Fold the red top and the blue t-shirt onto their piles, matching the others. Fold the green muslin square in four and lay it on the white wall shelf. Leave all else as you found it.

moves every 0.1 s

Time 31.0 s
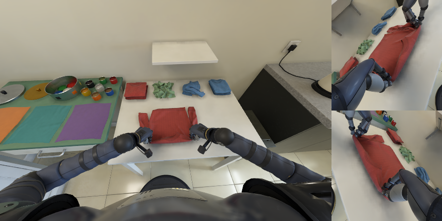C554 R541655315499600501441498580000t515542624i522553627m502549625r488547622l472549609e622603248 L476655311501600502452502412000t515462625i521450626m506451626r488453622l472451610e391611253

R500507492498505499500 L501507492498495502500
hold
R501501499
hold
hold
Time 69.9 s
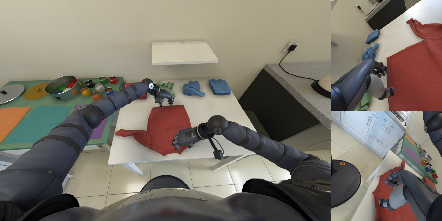C554 R525640297500600500400500497045t515517625i521577626m504576625r487577622l472578609e618602265 L501648373500600500409500459045t515483625i521423626m504424625r488423622l472422609e429587305

R534486513500502500500t501505499i500495499 L495489497t501480496i500511498m500506499l500501500
R535488514500502500500t500501500i500499500 L493489496t500495499i500504499m500502499
R535490514500502500500 L491490496t500505501i500499501m500499501
R534491515500502500500 L490490496t499511502i500495501
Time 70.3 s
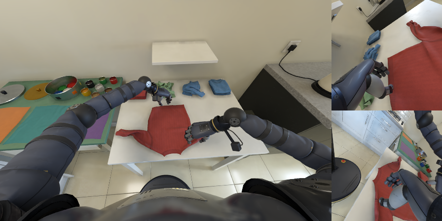C554 R539636302500600500400500500041t515519624i521575626m504575625r487575622l472578610e628589261 L499644371500600500409500459032t515474623i521428625m504427625r488425622l472422609e424585305

R533493515500502500500 L488491496e484493498
R531495515500502500500 L486491495
R529497515 L485491494
R527497516500502499500 L484491493
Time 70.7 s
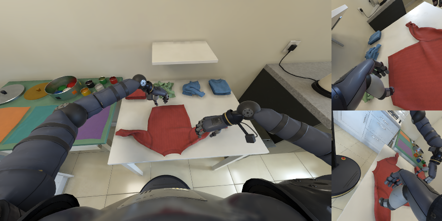C554 R552633309499600500400499502042t515518625i521576626m504575625r487575622l472578610e633578257 L493640369500600500409500459041t515481625i521425625m504425626r488425622l472422609e417583304

R526497517 L483492493
R526498518500502500500 L481493493
R526498519 L480494492
R526498520500502500500 L479494491
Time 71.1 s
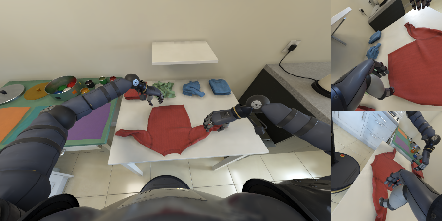C554 R565632317499600500400499505042t515518625i521576626m504575625r487575622l472578610e635574256 L484636365500600500409500459041t515481625i521425625m504425626r488425622l472422609e409581300

R525498522 L478494491
R525498522500501499500 L476495491
R525499523500502499500 L475496490
R524499524 L474496490e478495486
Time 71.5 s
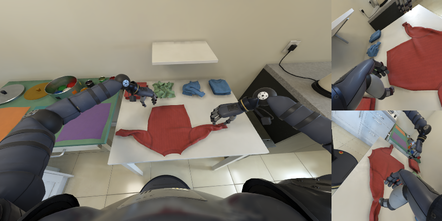C554 R575631326500600500400500508042t515518625i521576626m504575625r487575622l472578610e634575258 L475634362500600500409500459041t515481625i521425625m504425626r488425622l472422609e400581295

R524499525500502500500 L474497490e479494486
R523499525 L474498490
R520500523500501500500 L476499490
R515500517500501499500 L481500492
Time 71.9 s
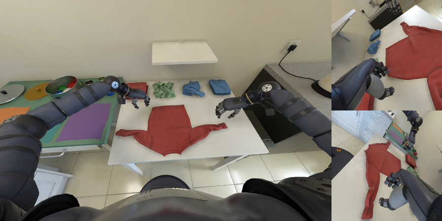C554 R585631337499600500400499510042t515518625i521576626m504575625r487575622l472578610e631580263 L463634357500600500409500459042t515481625i521425625m504425626r488425622l472422609e392579289

R511500511500501499500 L487500495
R506500506 L493500497
hold
hold
hold
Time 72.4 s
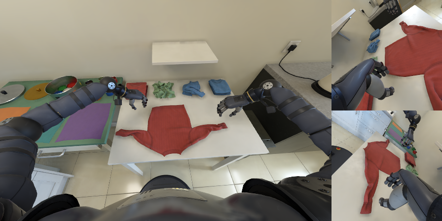C554 R587631340500600500401500510042t515518625i521576626m504575625r487575622l472578610e630581265 L461634356500600500409500460042t515481625i521425625m504425626r488425622l472422609e389579287

R497501503t500502500i500498500r500495500l500494500 L505499498
R493502506t501511498i500493499m500497499 L511500495500501500500
R488503510500499500500t500504500i500495500m500497500r500497500l500499500 L519501491500502500500
R486505514t501509498i500494499m500497499r500499500l500499500 L525501489500503500500
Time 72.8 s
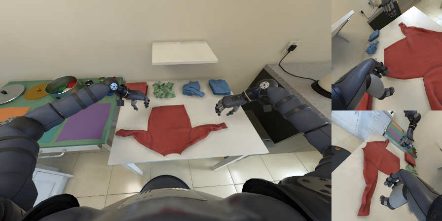C554 R584632342500600500400500510032t515525624i521570625m504573625r487571622l472573610e628583268 L465634354500600500408500461042t515481625i521425625m504425626r488425622l472422609e390580288

R483506517500499500500t501519495i500489498m500494499 L529502487500503500500
R482506517500499500500t500502500i500498500m500499500 L530502486500503500500
R481506517500498500500t500506499i500496499m500497500 L530503485500504500500e510502508
R482506516t499488503i500507501m500501501 L530503486500504500500e511501509
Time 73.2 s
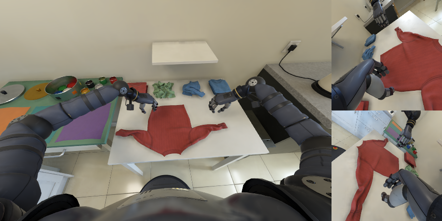C554 R577635349500600499400500508020t516532623i521565625m504570625r487571622l472573610e622588276 L478635348500600500406500465042t515481625i521425625m504425626r488425622l472422609e395581291

R482507516501499500500 L530503486500503500500
R482506516501499500500 L531503487500503500500
R481507515500498500500 L530504486500504500500
R481507514 L530505487500504499500
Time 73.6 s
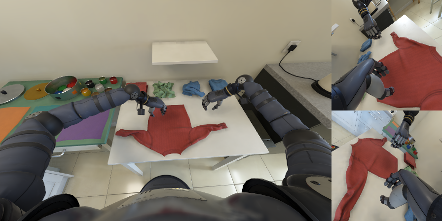C554 R570637356500600500400500506030t515525624i521570625m504570625r487571622l472573610e615592284 L489636343500600500405500470042t515481625i521425625m504425626r488425622l472422609e401583295

R482507514501499500500t500499500 L529505487500503499500
R482507514501499500500 L529505487500503500500
R481507514 L529505487500504500500
R481507514500499500500 L529505488500503500500
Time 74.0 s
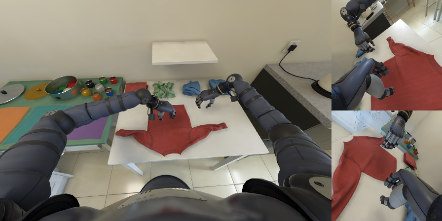C554 R561641362500600500400500504031t515524624i521570625m504570625r487571622l472573610e607594290 L504638337500600500403500476042t515481625i521425625m504425626r488425622l472422609e409586298

R480507514 L531506488500503500500
R479507514500499500500 L532507487500503500500e523504508
R478508514 L533507486500503500500
R478508514501499500500 L533507487501502500500
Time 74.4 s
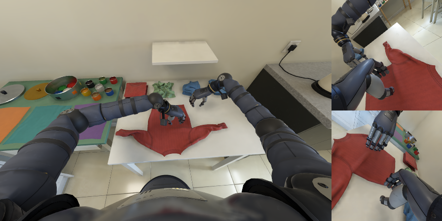C554 R553644368500600499400500503031t515524624i521570625m504570625r487571622l472573610e598595297 L516641332500600499402500479042t515481625i521425625m504425626r488425622l472422609e419588302

R478508514 L533509486501502500500
R478508514 L533509487500503499500
R478508513500499499500 L532510488500503499500
R480508512 L530511489500503500500
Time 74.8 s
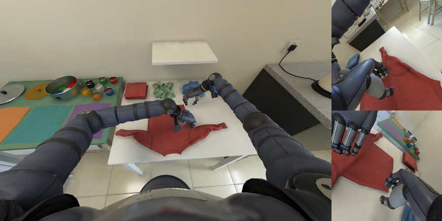C554 R544648374500600500400500502031t515524624i521570625m504570625r487571622l472573610e588595303 L530645327500600500401500483042t515481625i521425625m504425626r488425622l472422609e431592303

R482508511 L526511489500503500500
R484509509 L523510491500503500500
R487509507501499500500 L520510493
R490509505 L516511494501502500500
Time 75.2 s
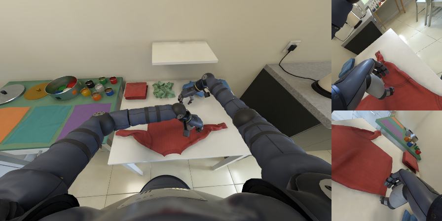C554 R536651378500600500400500501031t515524624i521570625m504570625r487571622l472573610e579594307 L541650323500600499401500487042t515481625i521425625m504425626r488425622l472422609e441595302

R493509503 L511511496501502499500
R495510502 L508511497
R497511501 L506512498500500500500
R497511501 L506512498
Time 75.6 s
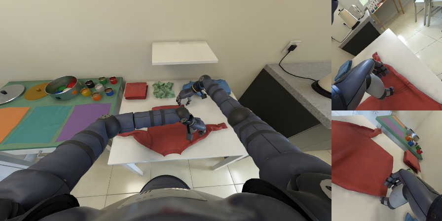C554 R533656380500600500400500501031t515524624i521570625m504570625r487571622l472573610e575594308 L546655321500600500401500489042t515481625i521425625m504425626r488425622l472422609e445597301

R497511501 L505512499
R497511500 L504513499
R498511500 L503513499
R499511500 L502512499e504502499
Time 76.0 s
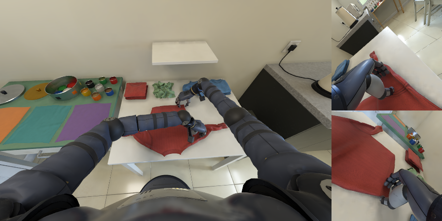C554 R533661380500600500400500501031t515524624i521570625m504570625r487571622l472573610e572594309 L548660320500600500401500489042t515481625i521425625m504425626r488425622l472422609e448599299

R499508500 L501509499
R500505500 L501505500
L500503500
R500502500 Lm500499500
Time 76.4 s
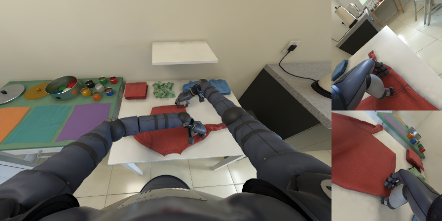C554 R532663380500600500400500501031t515524624i521570625m504569625r487571622l472573610e570594310 L549663321500600500401500489042t515482625i521425625m504425625r488425622l472422609e449600300

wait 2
Ri501500501m499501501
Rt500501500m499500501r500498500l501498500 Lt500498500i500501500m500501500r500502500l500501500
R500502500t500505500i500496500m500496500r500495500l501495500 Lt500494500i500505500m500505500r500505500l500504500
R499503500i500494500m500495500r500495500 L497502500r500506500
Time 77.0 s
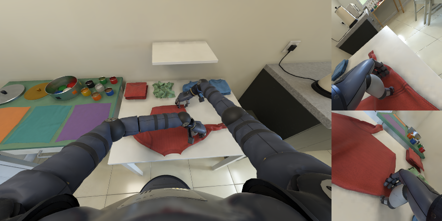C554 R532663380500600501400500501029t515525624i521569626m504568625r487569622l473571610e570594310 L549663321500600500401500489040t515481625i521426625m504426625r488427622l472423609e449600300

R498503500i500494500m500495500r500495500l500495500 L496502500i500505500m500505500r500505500l500504500
R498502500t500504500i500495500m500495500r500495500l500495500 L496502500t500495500i500505500m500505500r500506500l500505500
R498503499t500504500i500494500m500495500r500495500l500495500 L496502500t500495500i500505500m500505500r500506500l500505500
R498503499t500504500i500494500m500495500r500495500l500494500 L496502500t500495500i500505500m500505500r500506500l500505500
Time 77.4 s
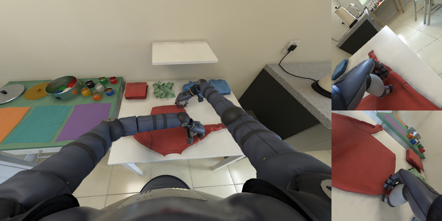C554 R531663380500600501400500501015t515531624i521561626m504561625r487562622l473564610e569594310 L547663320500600500401500489025t515474625i521433625m504434625r488435622l472430609e448600300

R498503499t500504500i500494500m500495500r500495500l500494500 L496502500t500495500i500505500m500505500r500506500l500505500
R498503500t500504500i500494500m500495500r500495500l500494500 L496502500t500495500i500505500m500505500r500506500l500505500
R498503500t500504500i500494500m500495500r500495500l500494500 L496502500t500495500i500505500m500505500r500506500l500506500
R498503499t500505500i500494500m500495500r500495500l500494500 L496502500t500495500i500505500m500505500r500506500l500506500
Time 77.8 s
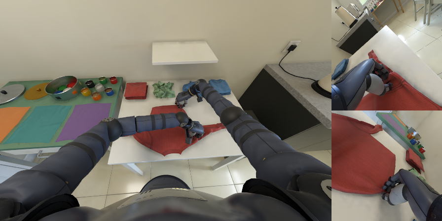C554 R529663380500600500400500501005t515535624i521554626m504555625r487556622l472556610e568594310 L546663320500600500401500489014t515468625i521439625m504439625r488442622l472437609e446600300

R499503499t500505500i500493499m500495500r500494500l500494499 L496503501t500495500i500505500m500505500r500506500l500506500
R499503499t500506500i500493498m500495500r500494500l500494499 L496503501t500495500i500505500m500505500r500506500l500506500
Rt500507499m500495500r500494500 L495502500t500494500i500505500m500505500r500506499l501506500
Rt500503499m500494500 L495502500t500494500i500505500m500505500r500506499l501506500
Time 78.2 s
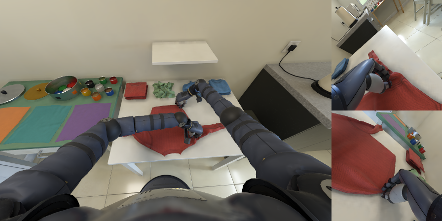C554 R529663380500600501400500500001t515535626i521550626m504551626r487550622l472550609e568595310 L544663320500600500401500489004t515463625i521444626m504444625r488448622l472443609e445600300

Rt501516495i499492497m500497498 Lt500494500i500506500m500505500r500505500l500506500
R501503500499500500500t503530488i498485494m501494496 L498503500t500493500i500506500m500506500r500503500l500506500
Rt505542478i497478489m501491493 L498503500t499493499i500508498m500506499
Rt505541478 Li500505499m500502499
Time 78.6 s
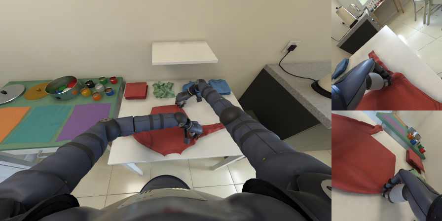C554 R529663380500600500400500500000t514539625i521550625m503549625r487547622l472549609e568594310 L544663320501600500401501489000t515460626i522447627m504449627r488453622l472451610e444600300

Lt501479492i499513495m500506497
Rt506538479m502491495 Lt503466483i497520491m501510494
Lt505458477i497524489m501512494
Rt506538479i497477488m503491495 Lm501511494
Li496524488
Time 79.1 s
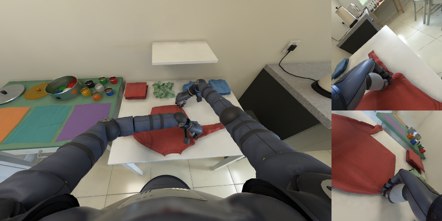C554 R529663380500600500400500500000t514540624i521550626m503549624r487547622l472549609e568594310 L544663320500600500401500489000t515459625i522448626m503451625r488453622l472451610e444600300

Rm502490495
hold
R500501500 L498501501
R499498500500500498500 L497496501500500499500
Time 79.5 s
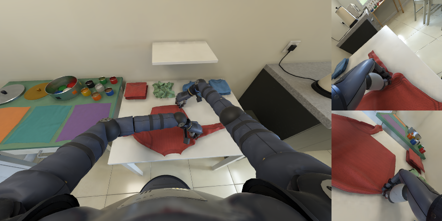C554 R529663380500600500400500500000t514540624i521550626m502549625r487547622l472549609e568594310 L544663320500600500401500489000t515458625i521448626m502451625r488453622l472451610e444600300

R498494500500500496500 L496490501500500497500
R497489500500500494500 L494483500500500496500
R495487499500500494500 L492480499500500495500
R495490499500500493500 L490482499501500495500
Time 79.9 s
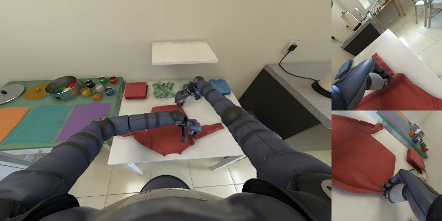C554 R528659380507600500400507500000t514541624i521550626m502549625r487547622l472549609e570594310 L541657320506600501401506489000t515458625i521447626m502451625r488453622l472451610e438599300

R495493500500500493500 L489485499501500494500
R494495500500500493500e498493504 L488486499500500493500
R494496500500500493500 L485488499500500492500
R494496500500500493500 L483490498501500491500
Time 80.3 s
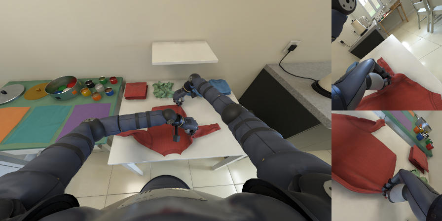C554 R526657380518598500402518500000t514541624i521550626m502549625r487547622l472549609e568591311 L536650320516599502402516490000t515458625i521447626m502451625r488453622l472451610e428599298

R494497499500500494500 L484492498501500492500
R495499499500500495500 L487495499500500494500
R498500500500500496500 L491497500500500496500
hold
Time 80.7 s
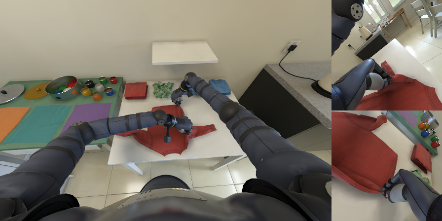C554 R524656380526597500403526500000t514541624i521550626m502549625r487547622l472549609e566590312 L531648319525597503404525490000t515458625i521448626m502451625r488453622l472451610e420600295

R500500500 L499500500500500499500
hold
hold
hold
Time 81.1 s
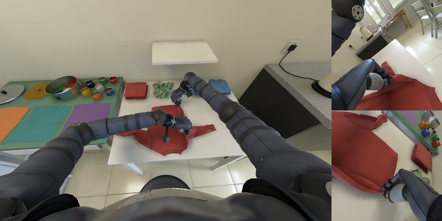C554 R524656380526597500403526500000t514541624i521550626m502549625r487547622l472549609e566590312 L531648319526597503404526490000t515458625i521448626m502451625r488453622l472451610e419600294

R498500500500500499500 L496500499500500499500
R496500500500500497500 L491501499500500497500
R494500499500500495500 L486503499501500494500
R492501499500500494500 L483505499501500492500
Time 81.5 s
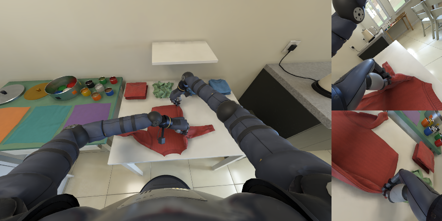C554 R522656379531595500405531500000t514541624i521550626m502549625r487547622l472549609e564589313 L527649319532595504406532490000t514458625i521448626m502451625r488453622l472451610e415600292

R491501499500500493500 L482506498501500492500
R491501499500500493500 L482507498500500493500
R492502499500500493500 L483509499500500493500
R491503500500500493500 L484511500501500493500
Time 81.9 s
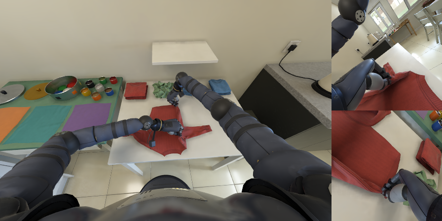C554 R520657379539592499408539500000t514541624i521550626m502549625r487547622l472549609e557588314 L520651318541591504409541490000t514458625i521448626m502451625r488453622l472451610e407602286

R490504500501500493500 L485513499501500494500
R490505499501500493500 L486514498501500494500
R493505499500500494500 L489512498500500495500
R495503500500500496500 L492510499500500497500
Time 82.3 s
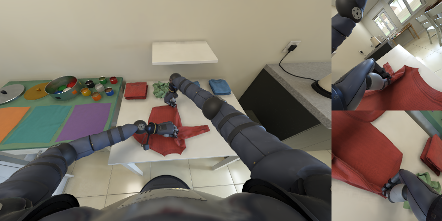C554 R516659379548588500412548500000t514542624i521550626m502549625r487547622l472549609e549586315 L515656318549587505413549490000t514458625i521448626m502451625r488453622l472451610e404608277

L496506500
R499501500 Le500500499
hold
hold
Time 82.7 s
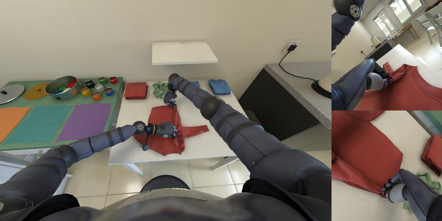C554 R515659379550587500413550501000t514542624i521550626m502549625r487547622l472549609e546585314 L514658318549587505414550490000t514458625i521448626m502451625r488453622l472451610e404609275

L500500499500500499500
hold
Rt506532483i497480490m503492496r500501500l500501501 Lt505465481i498521490m502507495r500498500l500498500
Rt503515493i499494496m502501498r500508500l498507501 Lt503484492i499507496m502497498r499492501l498492501
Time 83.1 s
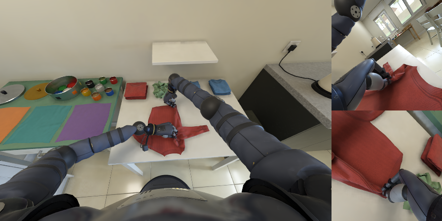C554 R515659379550587500413550501000t514542624i522550626m503550625r487548622l472550609e546585315 L514658318550586505414550490000t514458625i521447626m502451625r488452622l472450610e404610275

Rt502494499i500510500m501511500r500515500l499515501 Lt501507499i500491499m501486501r499480502l499484500
Rt501486501i499515501m501512500r500516500l500515500 Lt501516500m501486501r500485500l500483500
Rt501483501i499516499m501515500 Lt501519500i500485499m501484501r501491499l501487499
Ri499510499m501509500r500506500l501506499 Lt500514500i500489500m501492500r501495499
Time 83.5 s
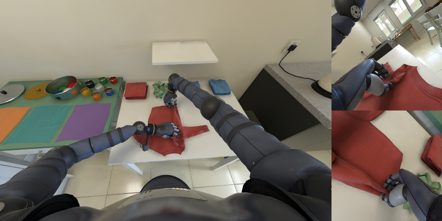C554 R515659379550587500413550501017t515531624i521564626m504562625r487564622l471565610e546585314 L514658318550586505414550490018t515470624i521438625m504436626r487436622l472433610e404610275

Rt500496500i500503499m500504500 Lt500505500i500494500
Ri500499500l501502500
Lt500499501
R501501500t500501500 L500501500t500499500i500501500
hold
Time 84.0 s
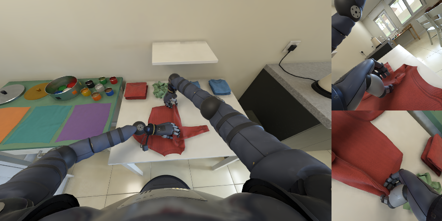C554 R516659379550587500413550501024t515527624i521566625m504566625r487566622l473568609e546585314 L514658318550586505414550490027t515474625i521432625m504432625r488433622l472431609e404610275

hold
R500500500 L500501500
hold
R501500500
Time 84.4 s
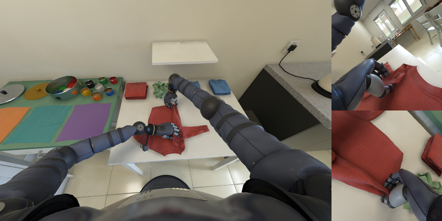C554 R516660379550587500413550501024t515528624i521566625m504566625r487566622l473568609e546585314 L514659318550586505414550490027t515474624i521433625m504432625r488433622l472431609e404610274

hold
hold
hold
R500498499t500493500i500507500m500507500r500508500l500508500 L500498500500501501500t500502500i500497500m500498500r500497500l500497500
R500494499 L500494500
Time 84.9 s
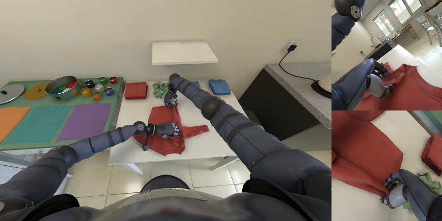C554 R516659379550587500413550501030t515525624i521569625m504569625r487570622l473572610e547585314 L514658318550587505414550491029t515475624i521431625m504431625r488431622l472429609e404610275

R500489500500500501500 L500490500t500502500
R499486500500501503500 L499487500500500501500
R500484500500502503500 L499485500e492486510
R500484499500501503500 L498484500500500501500e492486510
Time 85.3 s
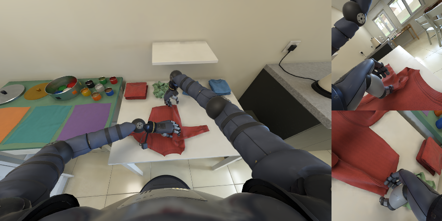C554 R516653379547588499412547502037t515521624i521573625m504573625r487574622l473576609e552585315 L513652318549587505413549491031t515476624i521430625m504430625r488430622l472428609e402606278

R500485499500501503500 L497485500
R500487499500502503500 L497486499500500501500
R501489499500503503500 L497488499500500502500
R502491498500506504500 L496488501499500503500
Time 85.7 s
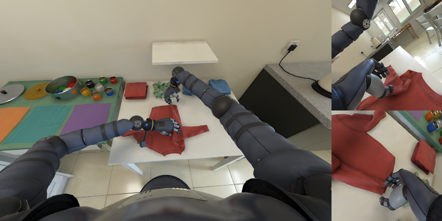C554 R516647379542591498410542505037t515521624i521573625m504573625r487574622l473576609e558585315 L512646318547588505412547491031t515476624i521430625m504430625r488430622l472428609e399601281

R506492496501510504500 L494488503499500504500
R511493494502514505500 L491489506499500505500
R517493490502516505500 L488489509499499506500
R522494486502516505500e543510486 L485490512500499506500
